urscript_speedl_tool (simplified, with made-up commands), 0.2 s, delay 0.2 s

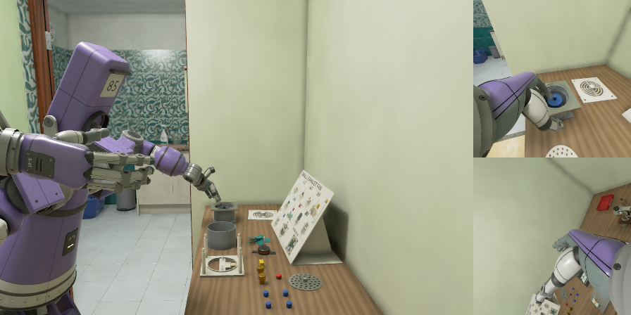R -180 76 554, 61 -2 79, 75 36 -56, 96, tips 15 -12 123, 21 106 124, 4 106 125, -13 107 122. L -86 473 1613, 53 85 5, 7 1 -100, 34, tips 15 -13 125, 15 -80 125, 6 -43 74, -10 -40 65. Base. Camera 1455, 0 16 99, 100 1 0

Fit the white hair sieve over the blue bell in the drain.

right: speedl(in_tool([0.000, 0.000, 0.000, 0.00, 0.00, 0.00]), a=5)
right: rq_move(0)
right: set_thumb([0.000, 0.000, 0.000])
right: set_index([0.000, 0.000, 0.000])
right: set_middle([0.000, 0.000, 0.000])
right: set_ring([0.000, 0.000, 0.000])
left: speedl(in_tool([-0.093, 0.121, 0.087, -0.08, -0.02, 0.14]), a=5)
left: rq_move(164)
left: set_thumb([0.000, 0.000, 0.000])
left: set_index([0.000, 0.000, 0.000])
left: set_middle([0.000, 0.000, 0.000])
left: set_ring([0.000, 0.000, 0.000])
set_base([0.000, 0.000, 0.00])
